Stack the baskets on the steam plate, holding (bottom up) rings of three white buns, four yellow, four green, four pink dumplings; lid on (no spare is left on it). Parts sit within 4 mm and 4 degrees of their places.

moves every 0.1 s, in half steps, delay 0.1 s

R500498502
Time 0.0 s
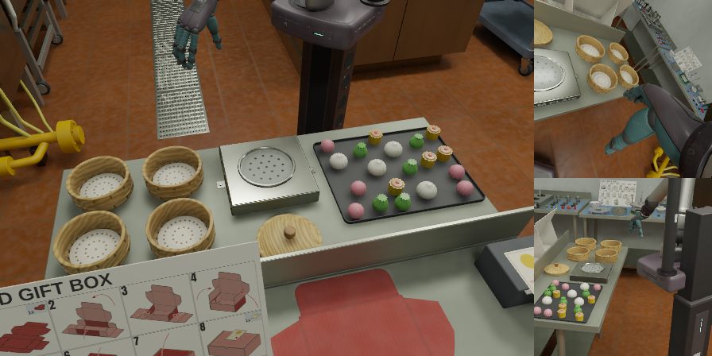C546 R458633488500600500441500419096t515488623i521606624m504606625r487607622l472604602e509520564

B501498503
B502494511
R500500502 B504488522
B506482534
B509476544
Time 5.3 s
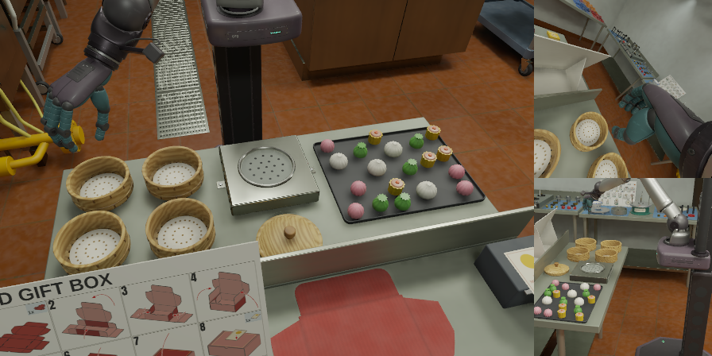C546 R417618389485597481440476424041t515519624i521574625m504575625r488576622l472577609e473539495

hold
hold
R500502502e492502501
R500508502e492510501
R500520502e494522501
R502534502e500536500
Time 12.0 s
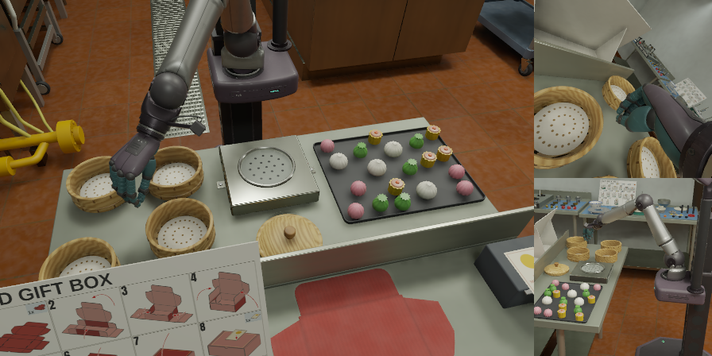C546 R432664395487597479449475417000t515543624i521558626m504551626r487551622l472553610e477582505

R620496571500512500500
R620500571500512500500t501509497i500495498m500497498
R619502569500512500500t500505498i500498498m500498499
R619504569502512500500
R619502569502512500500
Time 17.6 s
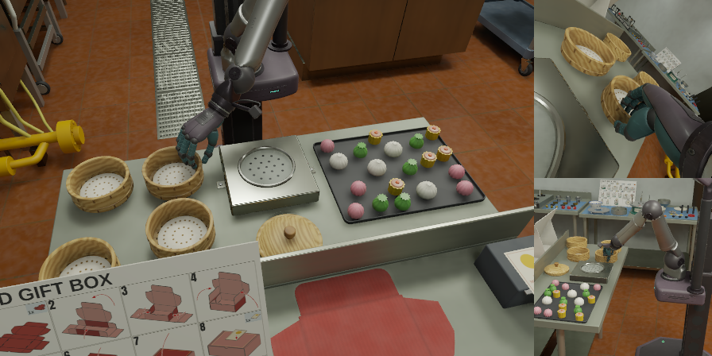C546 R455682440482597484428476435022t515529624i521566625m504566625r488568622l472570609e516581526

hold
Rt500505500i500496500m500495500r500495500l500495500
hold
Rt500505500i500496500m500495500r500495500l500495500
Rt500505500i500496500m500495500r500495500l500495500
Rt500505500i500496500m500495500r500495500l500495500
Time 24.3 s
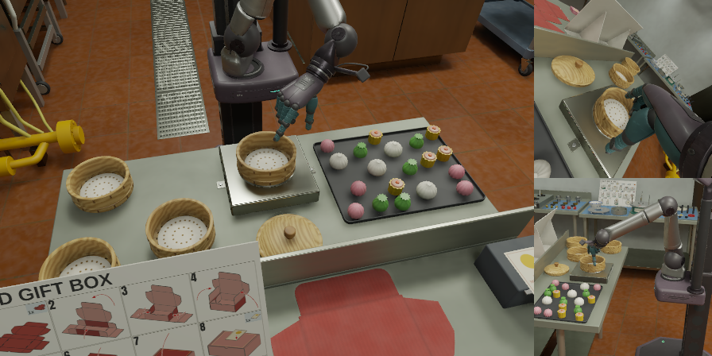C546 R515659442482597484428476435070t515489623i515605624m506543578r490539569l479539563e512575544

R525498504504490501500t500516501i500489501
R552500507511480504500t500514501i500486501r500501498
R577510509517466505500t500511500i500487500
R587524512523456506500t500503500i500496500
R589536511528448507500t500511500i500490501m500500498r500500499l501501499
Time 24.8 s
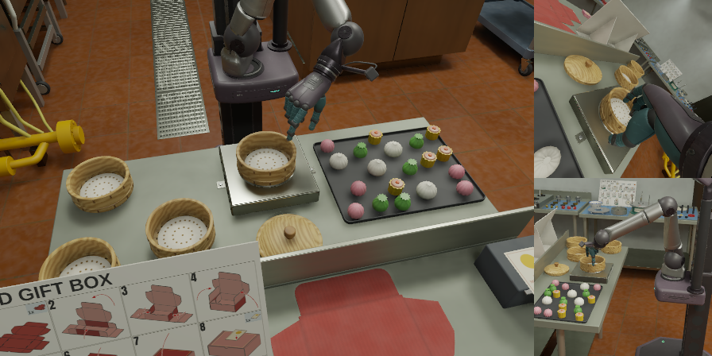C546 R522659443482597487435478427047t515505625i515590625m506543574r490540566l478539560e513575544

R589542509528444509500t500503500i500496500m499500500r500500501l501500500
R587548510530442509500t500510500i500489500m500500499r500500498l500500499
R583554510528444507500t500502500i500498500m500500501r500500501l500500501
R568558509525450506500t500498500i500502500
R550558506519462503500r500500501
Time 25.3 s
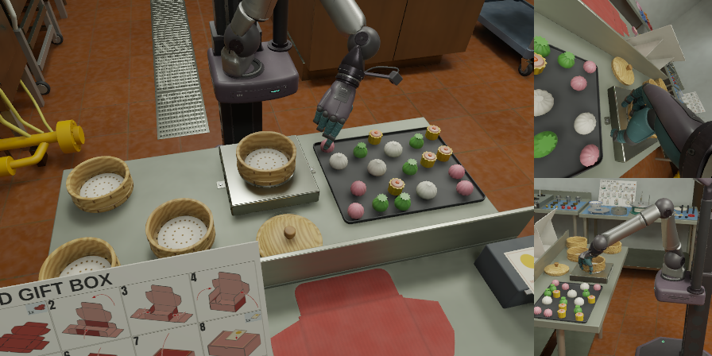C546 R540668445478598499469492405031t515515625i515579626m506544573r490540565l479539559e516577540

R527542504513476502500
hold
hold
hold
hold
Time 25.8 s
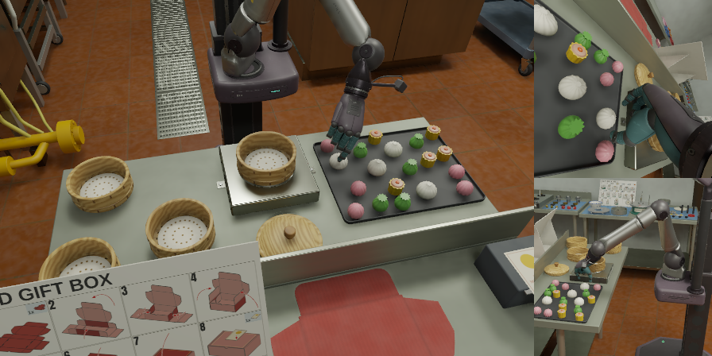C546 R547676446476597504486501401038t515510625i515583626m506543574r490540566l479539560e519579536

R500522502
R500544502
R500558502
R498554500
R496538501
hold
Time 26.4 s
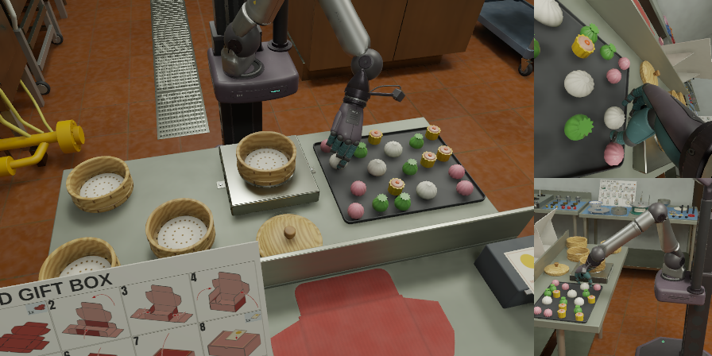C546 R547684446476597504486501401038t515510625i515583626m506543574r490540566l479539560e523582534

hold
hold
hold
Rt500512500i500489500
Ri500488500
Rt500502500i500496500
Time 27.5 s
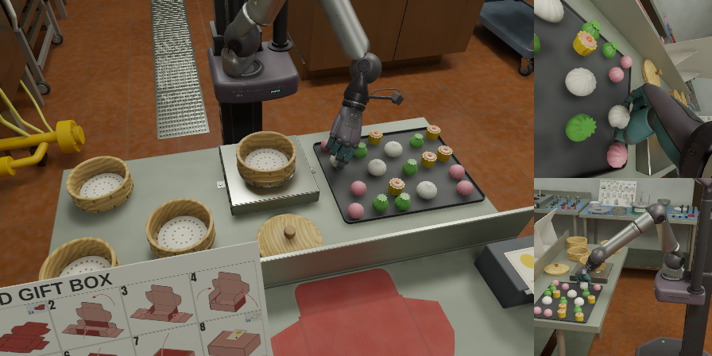C546 R547684446476597504486500401027t515518624i515576625m506544571r490540564l479539558e523582534

R441384486500452500500m500500497r500501498l500501498
R415390478500440500500
R394414473500438500500
R385440471500438498500
R383462469500442500500
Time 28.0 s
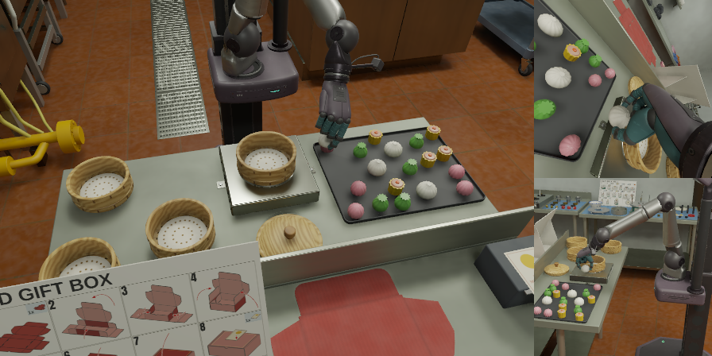C546 R535663442476597497517501401026t515518624i515576625m506544568r490541561l479540555e500572539

R389478470498448500500i501495500r500501499l500500499
R396490471498452500500
R400498472498454500500
R402510472500454500500t500505500i500495499
R404518472498454500500
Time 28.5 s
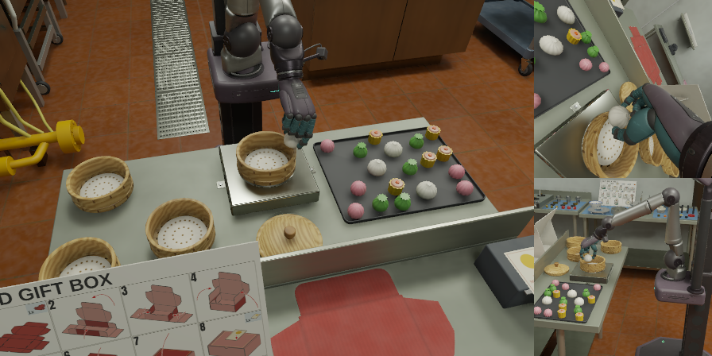C546 R513659436479597489552501414026t515518624i515575626m506544568r490542560l478540554e486569541

R408532473498458498500
R419552477498468498500
R434568483
R458572489
R477560496
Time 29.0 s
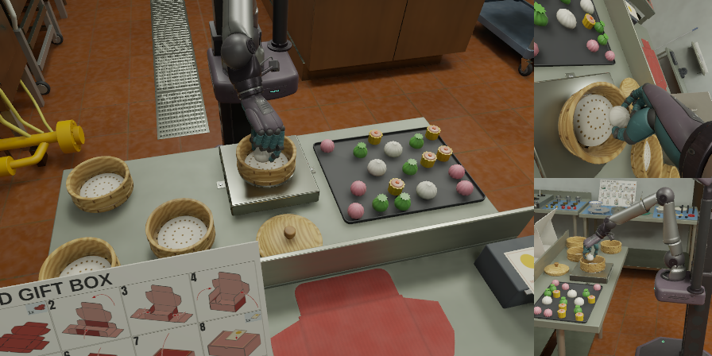C546 R496667430483597483572500430025t515519624i515574625m506544568r490542560l478540554e480571532

R490536500
hold
hold
hold
Rt501506499i501495500m500500499
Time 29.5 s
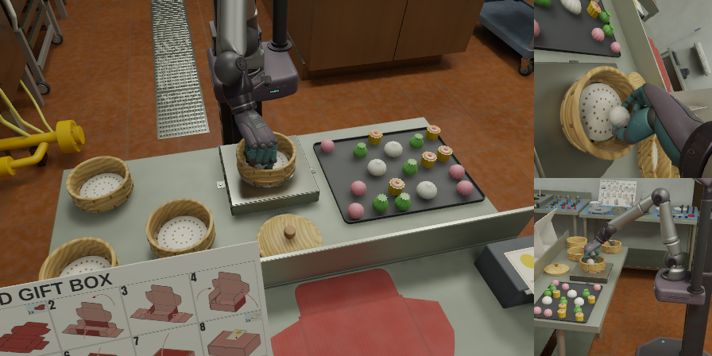C546 R493675429483597483572500431025t515519624i515574625m506544568r490542560l478540554e479572526

Rt501505500i501496500
R498500500t500502500i500498500
Rt500499500i499500500m500500501
Rt500497500i500503500
R500498502t500495500i500505500
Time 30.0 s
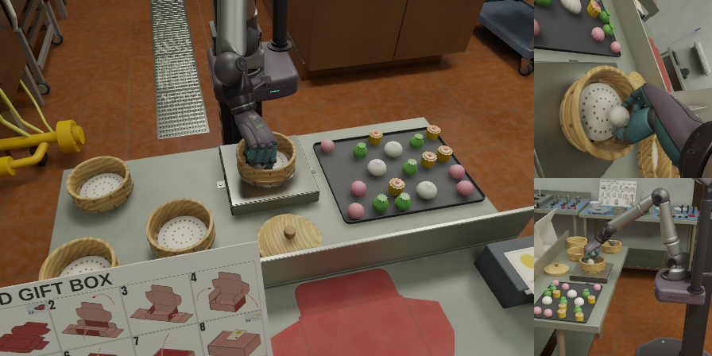C546 R493675429483597483572500431026t515518625i515575625m506544568r490542560l478540554e479572526

R500470502t500491500i500509500m500500502r500500502l500500502
R500434502500498500500t500493500i500506500m500500504
R525412506503498495500m500500505r500500503
R564414509509496490500i500501500l500500502
R606444514516496487500m500500502r500500502
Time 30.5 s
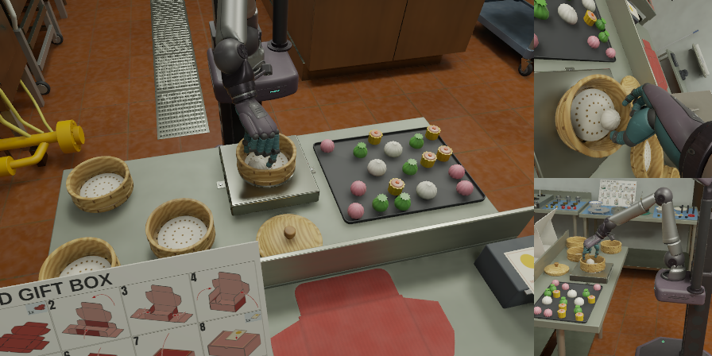C546 R495665430485597483573500432039t515510625i515583626m506543573r490542563l478540556e480571530

R637478517520496484500m500500501r500500502l500500502
R654506520521496482500
R662520521521494482500r500499501
R662524523521494482500l501499501
R664524523521494480500r500499501
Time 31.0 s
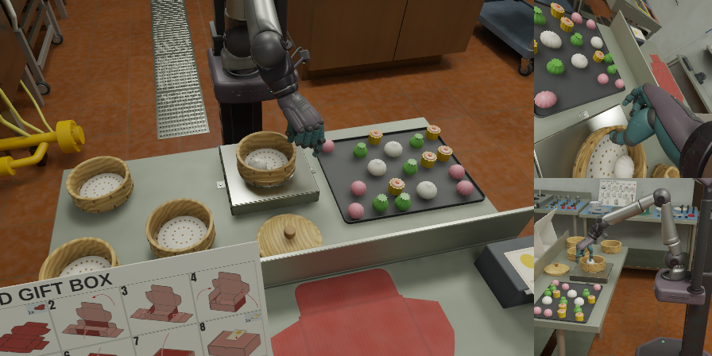C546 R524663433496600497575501434039t515509625i515584626m506543574r490541565l478540558e484571529

R662526523521494480500e548524449
R662524523521494480500
R656526520519494483500
R645528520519496483500
R612538515516496485500
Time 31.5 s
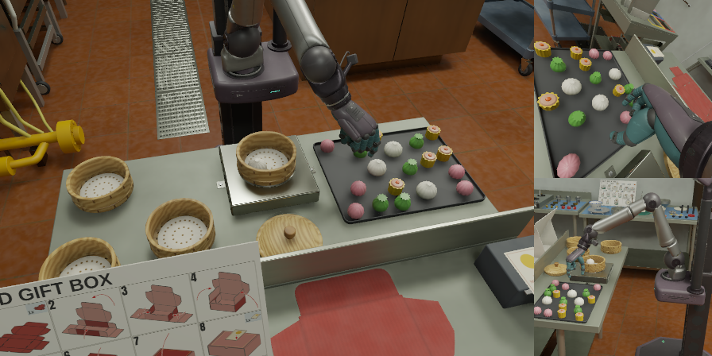C546 R558668438508599512578501438039t515509625i515584626m506543574r490540566l479539559e494576518

R573550512512498488500
R536544506507498491500
R513528502
R502510502
hold
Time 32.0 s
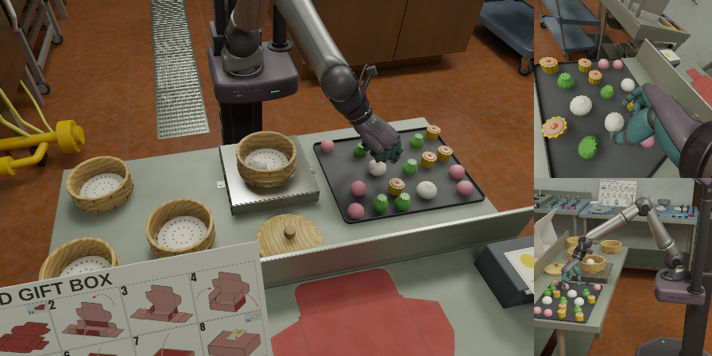C546 R571676440514597519579500439039t515509625i515584626m506543574r490540566l479539559e499582510

hold
hold
R498522500
R500544500
R500560500
R500556500
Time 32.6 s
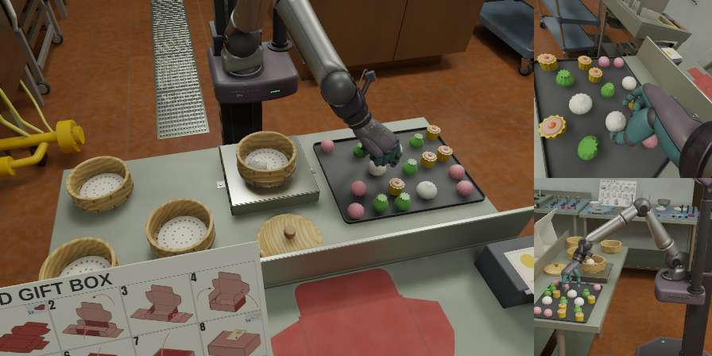C546 R571680440515597519579500439039t515509625i515584626m506543574r490540566l479539559e499583508

R498538500
hold
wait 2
R498498502
hold
Rt500511500i500488500
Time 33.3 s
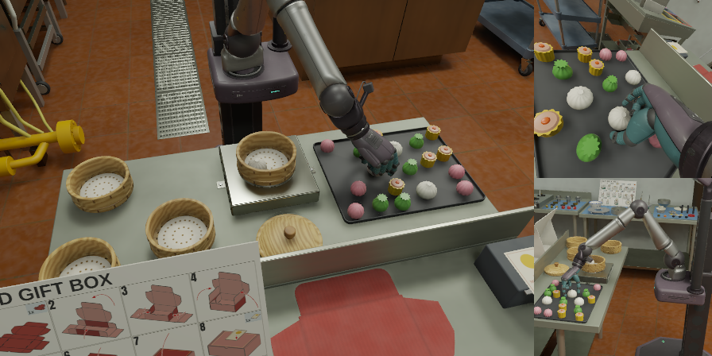C546 R571687440515597519579500439039t515509625i515584626m506543574r490540566l479539559e499586504

hold
Rt500510500i500490500
Rt500499499i500497499
Rt501503499i501494499m500500498r500500498l500500499
Rm500500497r500500497l500500497
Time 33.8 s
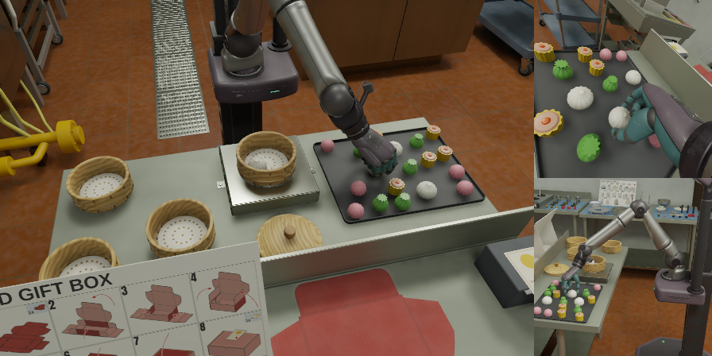C546 R571687440515597519579500439028t515516625i515575626m506543574r490540566l479539559e499586504

R494480501t500506499m500500497
R490450500i500495499m500500497r500500497l500500498
R463422498500512500500m500500497l500501498
R422408495500532500500t500505500r499501498
R383408494500550500500
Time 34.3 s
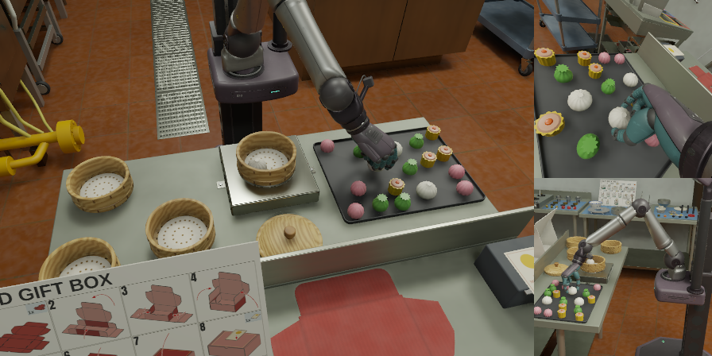C546 R570681440515597519579500438027t515516624i515573625m506543569r491540562l479540556e498583507

R358412490500560500500
R350416489502564500500
R350418489502566500500
R348418489500566500500
R348418489500566502500
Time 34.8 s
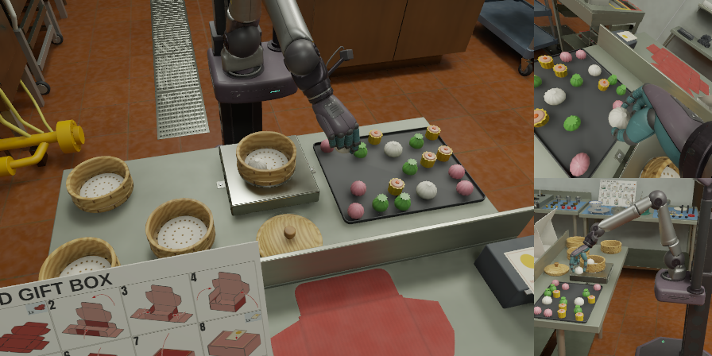C546 R544663437522597512548500412026t515517624i515573625m506543568r490541561l478540555e490572527

R346424490500564502500
R346432490500564502500
R364476491500566502500
R402544494500566500500
R445600497500556500500i501495500m500501499r500500499l501500499
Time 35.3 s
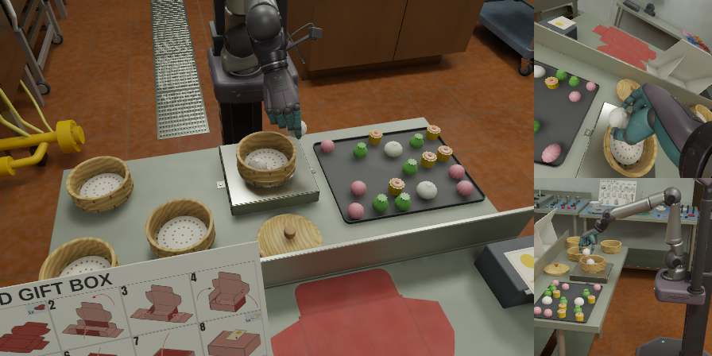C546 R513649434524597501504500400026t515517624i515573625m506543568r490541561l478540555e484569543

R476626500500538502500
R492616501500520502500
R498594502t500506499i500494499
R498566502
hold
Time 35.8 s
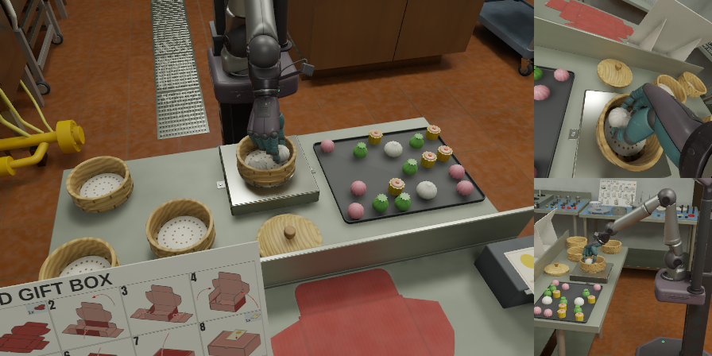C546 R506670434524597495477501403026t515517624i515572625m506544567r490541560l479540554e489570536

hold
R498502502
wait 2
Rt500502500i500497500
R498500500t500499500i500501500
Rt500498500i500502500
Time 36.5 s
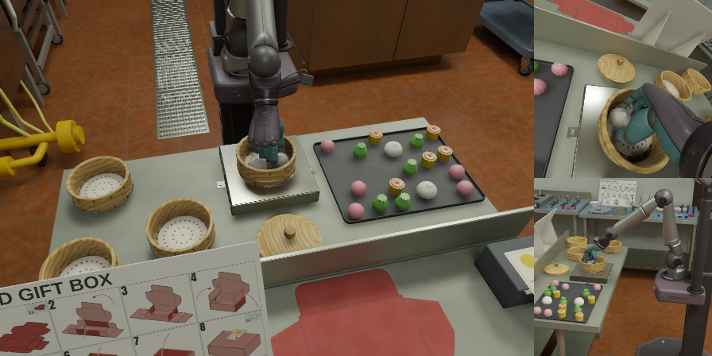C546 R506675434523597495477501403025t515518624i515572625m506544567r490541560l479540554e490571533

R498492500t500496500i500504500
R498464502t500491500i500511500m500500502r500500502l500500501
R505430503t500493500m500499504r500499503l500500502
R526402510501502506500t500497500m500499505r500499504
R554396519504504511500m500500504l500500502
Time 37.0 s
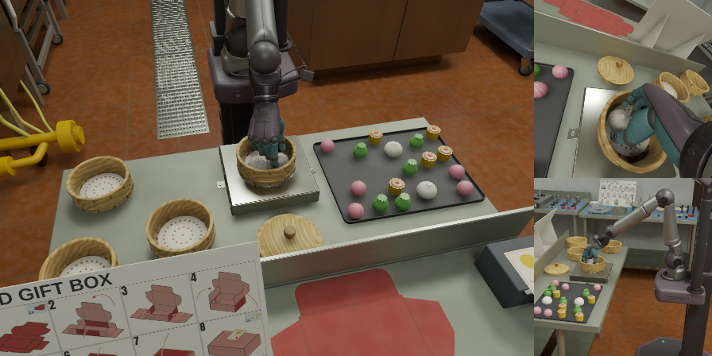C546 R506670433524597495477500403038t515510624i514582626m506544569r490540562l478540555e489570536

R592424529505506517500m500500503r500500502
R620462536506508521500r500500502l500500502e540502518
R639498541506510523500
R647516542506510523500
R649524544506508523500
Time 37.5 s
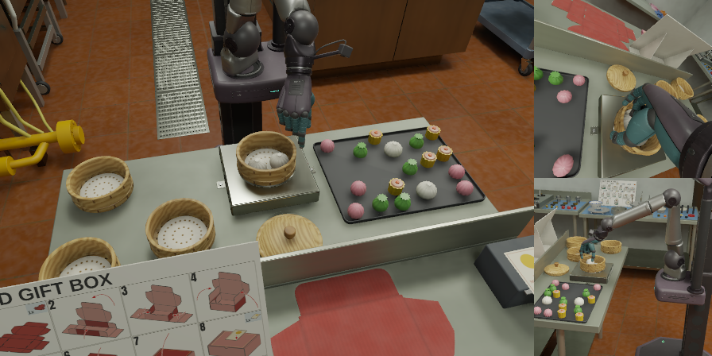C546 R525657439512599498473501404039t515510624i515584625m506543574r490540565l478540558e493570543

R650528545506508523500l500499501
R650530545508508523500
R650532547508508523500l501499501
R648532546508508523500
R646532546508508523500
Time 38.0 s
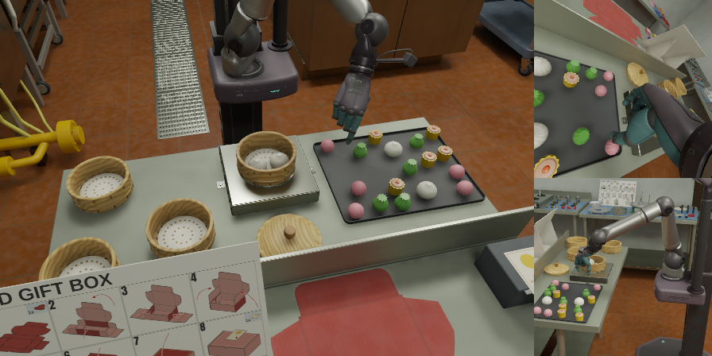C546 R555663448495600503467501406039t515510624i515584625m506543574r490540566l478539559e514577539

R635536542508508521500
R620542538507506519500
R592548529505504515500
R563550522504504511500
R533538513
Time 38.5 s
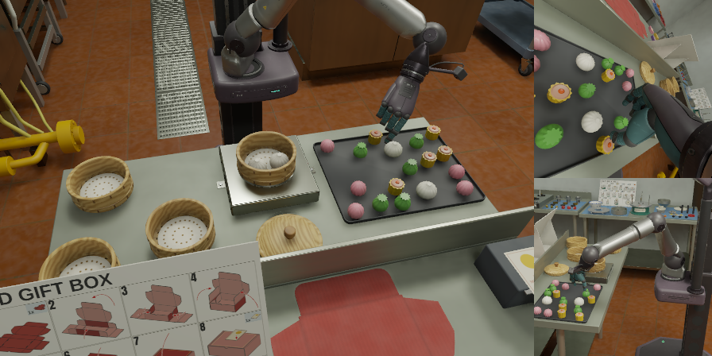C546 R582671457480598508462500407039t515510624i515584625m506543574r490540566l479539559e536592536

R513520506
hold
hold
hold
R498522500
R500544500
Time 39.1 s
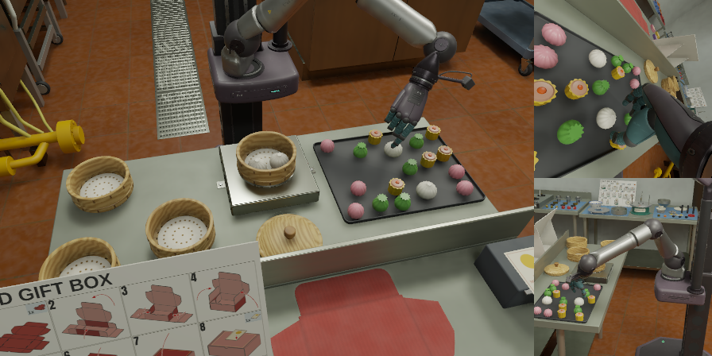C546 R586676458477597509461500408039t515510624i515584625m506543574r490540566l479539559e541597534

R500560502
R500554502
R498536502
hold
hold
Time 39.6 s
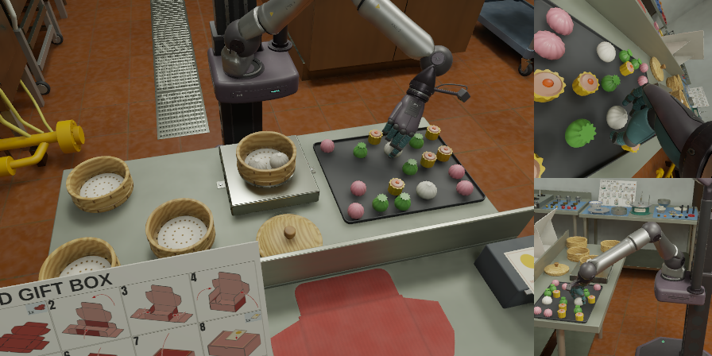C546 R586686458477597510461500408039t515510624i515584625m506543574r490540566l479539559e544600533

hold
hold
Rt500512500i500488500
hold
Rt500510500i500490500
Rt501502499i501497499m500500499
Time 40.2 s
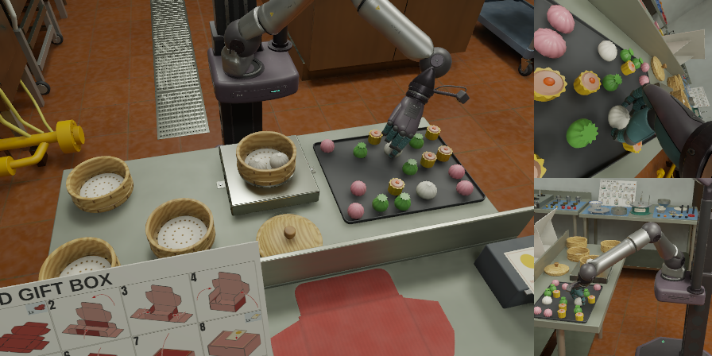C546 R586687458477597509461500408028t515517624i514576626m506543574r490540566l479539559e544600533

Rt501503499i501496499m500500497r500500498l500500498
R498500500t500505499i501494499r500500497
R496484501t500506500m500500497r500500497l501500497
R492454499m500500497r500500497
R465430496500506500500m500500497r500501498l500501498
R425424488500516498500
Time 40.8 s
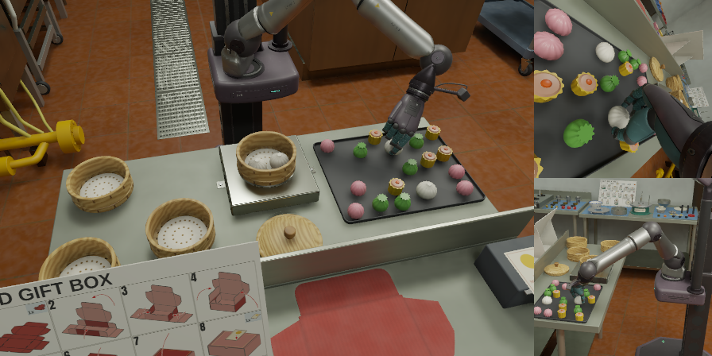C546 R586683458477597509461500408026t515518624i515575625m506543569r490540562l479539556e543599534

R384430483500528500500
R361438479500536500500r500501498l500500499
R352444479500538500500
R348448479500538500500
R348448477500538500500
